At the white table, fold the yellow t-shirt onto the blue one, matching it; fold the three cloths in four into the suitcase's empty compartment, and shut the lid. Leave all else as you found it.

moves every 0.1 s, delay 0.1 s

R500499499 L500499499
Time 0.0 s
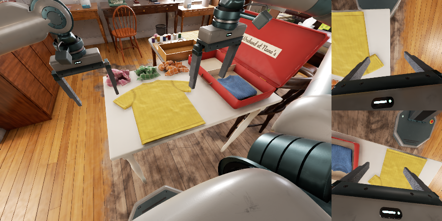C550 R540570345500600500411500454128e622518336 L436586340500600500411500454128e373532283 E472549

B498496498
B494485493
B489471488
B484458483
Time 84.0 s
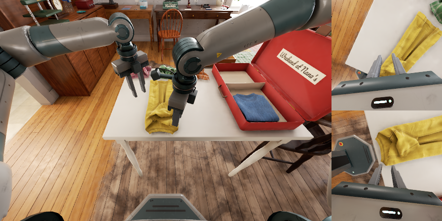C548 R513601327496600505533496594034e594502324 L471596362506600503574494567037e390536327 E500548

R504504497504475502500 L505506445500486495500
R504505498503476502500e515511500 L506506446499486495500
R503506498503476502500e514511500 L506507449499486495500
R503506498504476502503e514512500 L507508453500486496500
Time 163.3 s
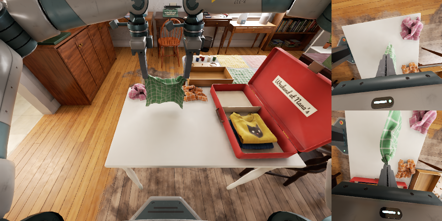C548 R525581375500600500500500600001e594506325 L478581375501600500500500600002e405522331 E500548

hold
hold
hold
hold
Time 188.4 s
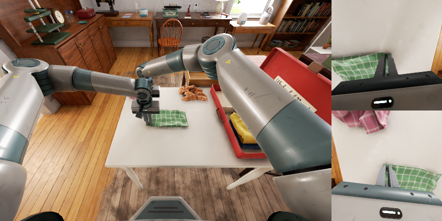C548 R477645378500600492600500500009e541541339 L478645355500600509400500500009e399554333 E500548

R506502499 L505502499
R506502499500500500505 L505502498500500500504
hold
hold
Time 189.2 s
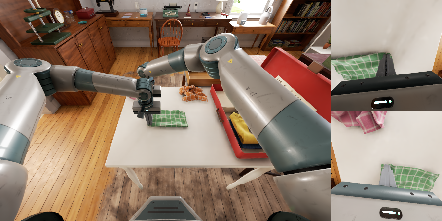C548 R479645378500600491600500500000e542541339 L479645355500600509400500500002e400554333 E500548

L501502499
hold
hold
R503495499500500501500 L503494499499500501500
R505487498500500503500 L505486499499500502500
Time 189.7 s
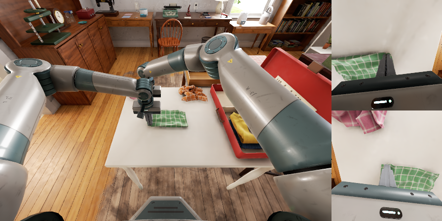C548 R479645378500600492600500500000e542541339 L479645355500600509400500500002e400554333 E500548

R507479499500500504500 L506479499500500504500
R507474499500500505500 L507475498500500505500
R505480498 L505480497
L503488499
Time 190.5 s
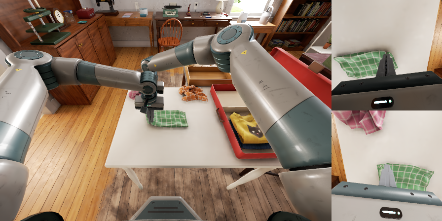C548 R481638377495600491600505500000e549535339 L481638355495600508400495500002e404549334 E500548

hold
hold
R501499499
R502499499
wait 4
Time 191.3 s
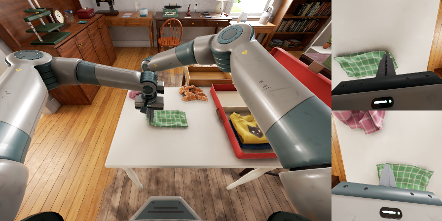C548 R481638377495600491600505500000e549535339 L481638355495600508400495500002e404549334 E500548

R499500496501500500510 L501499498502500500500e500499500
R497500494502500499519 L501500498504500499500e499498500
R495502490504500498500e492497499 L501500498508500498500
R494503488506500497511e490494498 L501501498510500498500
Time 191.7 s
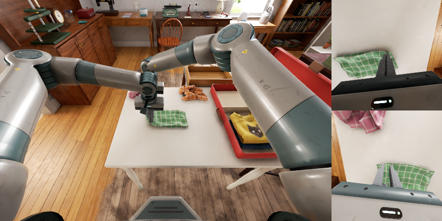C548 R480639376496600493600504500019e548535339 L481638355496599512400496500002e403549334 E500548

R494508488506500496500 L500503497511500498500
R495510491506500497500 L500503498511500497500
R497513494504500498500 L500503499508500497500
R499515496 L500503499505500498500
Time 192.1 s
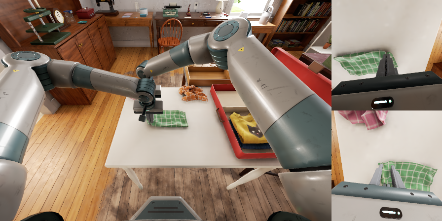C548 R479641374499600499600501500030e546532338 L481639354498598522400498500002e402550334 E500548

R500514497501500499500 L501502499503501499500
R500512498 L501502499502501499500
hold
hold
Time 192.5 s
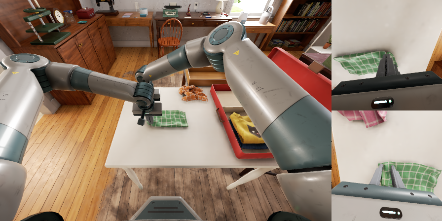C548 R478645373500600500600500500030e544534338 L481640354500597526400500500002e400551333 E500548

hold
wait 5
R502502499
R502502499500500500495
R503502499
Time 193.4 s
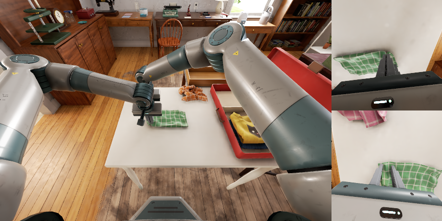C548 R478645373500600500600500500030e543535339 L481640354500597526400500500002e400551333 E500548

hold
hold
R503502498500500500495
R504502498
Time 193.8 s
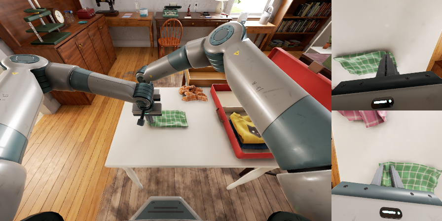C548 R478645373500600500600500500020e544535339 L481640354500597526400500500002e400551333 E500548

R504502499500500499496
R504502499
R504502499500500499495
R504502499
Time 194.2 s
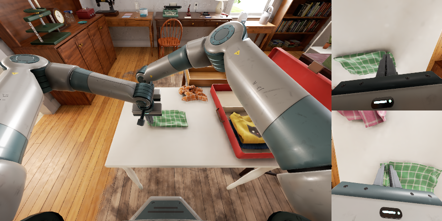C548 R479645373500600500600500500012e544535339 L481640354500597526400500500002e400551333 E500548

R505502499500500500497
hold
R504502499500500500497
R504502499
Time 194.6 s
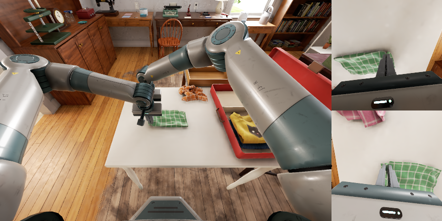C548 R479645373500600500600500500003e545534339 L481640354500597526400500500002e400551333 E500548

R504502499500500499504
R504502499500500499495
hold
hold
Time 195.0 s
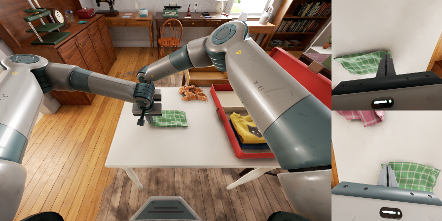C548 R480645373500600500600500500002e545534339 L481640354500597526400500500002e400551333 E500548

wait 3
R503498500499500500500 L502498499499499501500
R504494500498500501500 L503495499
R505487502497500502500 L505492499497499502500
R507480503497500504500 L506488499496500503500e514487505
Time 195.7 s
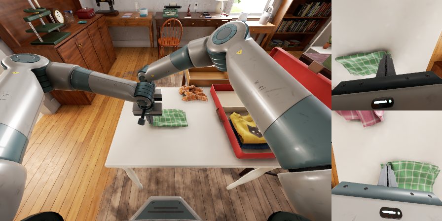C548 R481644373500600499600500500002e547534339 L482639354499597525400499500002e401551333 E500548

R509474503496500505500 L508485498494500505500e520486507
R512471503496500506500 L511482498494500506500e523484508
R515470503495500506500 L515479498494499506500e528486509
R518469503495500506500 L517476499494499507500e531484509
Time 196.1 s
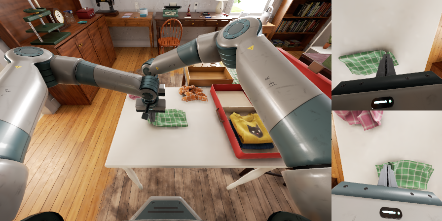C548 R483637374495600495600505500002e552532339 L484635354495598519400495500002e405547335 E500548

R521471502495500507500 L520477498494499507500e534484509
R523474501495500507500 L522478499494499507500
R526478501497500508500 L524481499496499508500
R527482500498500509500 L526484498497499509500
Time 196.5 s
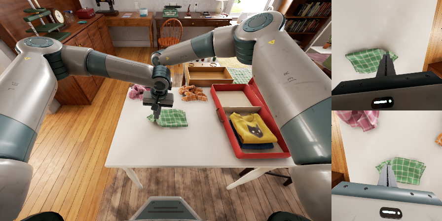C548 R490628375486599489599514499002e565529339 L491628354486598512401486499002e418541338 E500548

R527487500499501509500 L526488498499500509500
R526490499500501509500 L526490498500500509500
R522493499500501507500 L522493498500500507500
R517496499500500505500 L517495498500500505500
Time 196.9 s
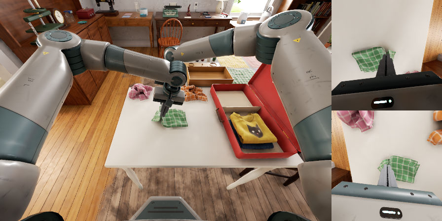C548 R497625375478597489598522498002e576528338 L498625354478597511403478499002e429538340 E500548

R510498499500500503500 L510497498
hold
R501499500
hold
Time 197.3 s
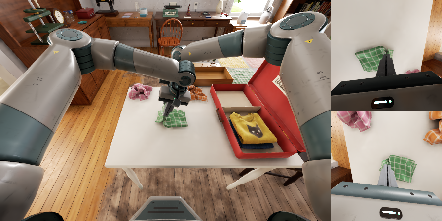C548 R501624375475596489597525498002e583529336 L501624354475596511403475499002e436538340 E500548

hold
hold
R503500499500500502500 L503500498500499502500
R507500499500500503500 L507501498500499503500
R512502500500500505500 L513502498500499506500
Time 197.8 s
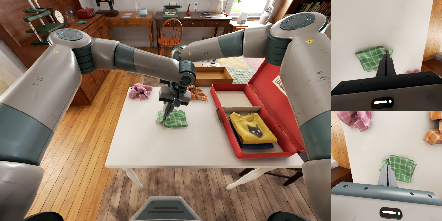C548 R502624375474596488597526498002e585530336 L502624354474596511403474499002e438538340 E500548

R517503500500501507500 L518504498500500507500
R521506501500501509500 L522506498501500509500
R523508500500501511500 L525509497501500511500
R524512500500501511500 L526512497501499511500e554510495
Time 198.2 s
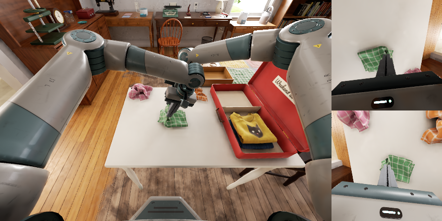C548 R506625376468594488595532498002e591532335 L506625354468594512405468498002e446539340 E500548

R524514500500501511500 L526515497501499510500e553511493
R523518500500500510500 L524517497501500509500e551515492
R522520500500500509500 L523520496501500509500
R520522500500501508500 L521522496500500508500
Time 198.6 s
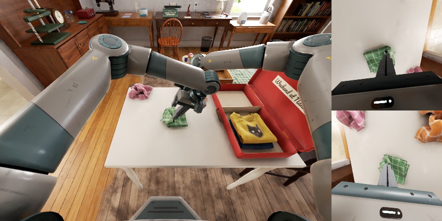C548 R513629376457590488590543497002e603540332 L514629354457589512410457497002e462541339 E500548

R518522500500501508500 L520523496500500507500
R516522500500501507500 L518523496500500506500
R513521500501501506500 L515521497500500505500
R510517501501501504500 L511518497500500504500
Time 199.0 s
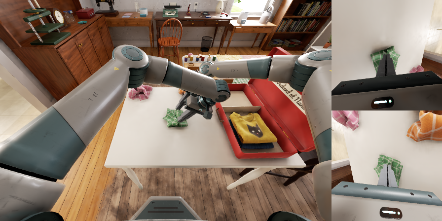C548 R519636375450585487586550497002e610548329 L520636353450585513414450497002e475548336 E500548

R506513501501501503500 L508513497500500503500
R503508501 L505508497
L502504497
hold
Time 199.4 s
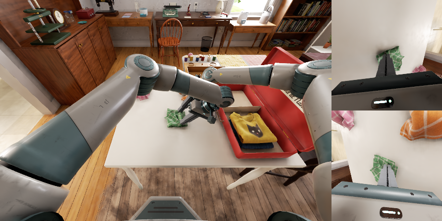C548 R522642375446583487584554496002e614554327 L524641353446583513416446497002e482553333 E500548

hold
hold
hold
R499498501501500500510 L499499497499499500510
R498498501501500499514 L498499497499499499514
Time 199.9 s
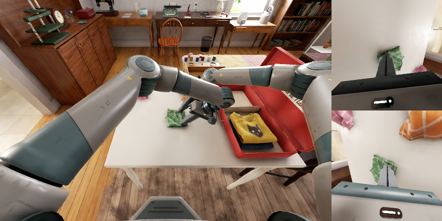C548 R522642375446583487584554496010e614554327 L524642353446583513416446497007e482553333 E500548

R497498500501500496500 L498499498499500496500
R497499498500500492500 L497499499500500492500
R497500498501499487500 L497500499500501487500
R498500499501499484500e469474515 L498500499500501483500
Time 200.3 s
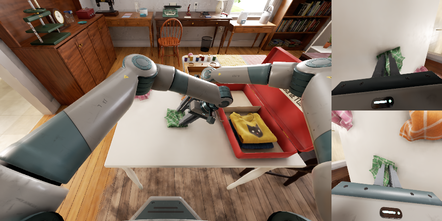C548 R522642376450586488587550496016e612552328 L523642353450586513413450497016e479553334 E500548

R499501499501499481500 L499501500499501481500
R500501500501499480500 L500501499499501480500e455497512
R502501500501499479500 L501502499499501480500
R503502500501499480500 L502502499499501480500
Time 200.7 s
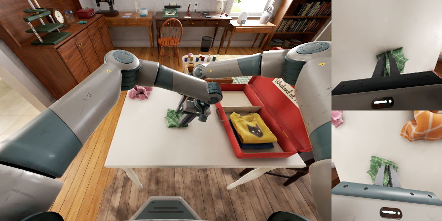C548 R522643376471595488596529498016e599541333 L524643353471595513404471498016e463551339 E500548

R507502500502499480500 L506501499498501480500
R511501500502499480500 L510501499498501480500
R518500500502499483500 L517500499498501483500
R523499500501499487500e489494502 L521500499499500487500
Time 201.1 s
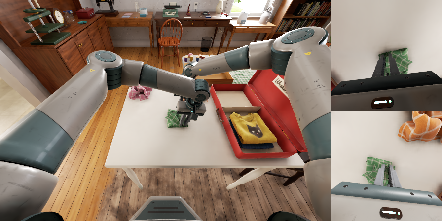C548 R524644376489599489599511499016e591536336 L526643353489599511401489500016e453553341 E500548

R524497500501500491500e501501500 L523498498500500491500
R522495499500500494500e507505499 L522495498500500494500
R516489499500500496500e508502498 L517490497
R511484499 L512484497
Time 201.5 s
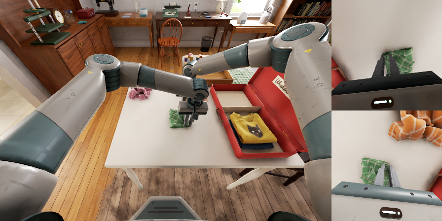C548 R532643376499599490600501500016e590534336 L533643352499599510400499500016e451555341 E500548

R506482500 L507482497
R502483500 L503483497
R500488499 L501488497
R500493499 Le500495500
